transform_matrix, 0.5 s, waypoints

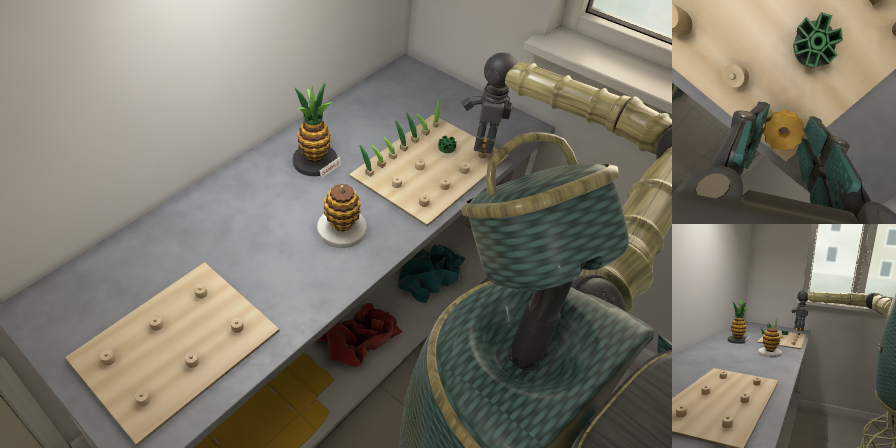R 635 -735 848, 1 1 -100, 53 -85 -1, 46. Base. Camera -132 499 1997, 51 -45 -73, -66 -75 -1
matrix: 0.847 0.532 0.007 0.635 0.532 -0.847 0.011 -0.735 0.012 -0.006 -1.000 0.848; gripper: 0.046
base: 0.000 0.000 0.000

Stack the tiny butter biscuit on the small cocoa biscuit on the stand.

matrix: 0.754 0.657 0.000 0.657 0.657 -0.754 0.010 -0.558 0.007 -0.008 -1.000 0.922; gripper: 0.043
